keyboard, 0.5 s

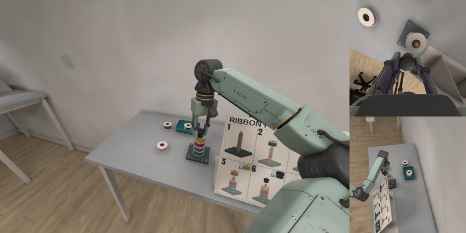R 108 310 407, -1 100 -1, 98 1 20, 35. Base. Camera 485, 0 50 87, 100 0 0

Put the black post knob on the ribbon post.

> d14 r1 w32 q1 x10
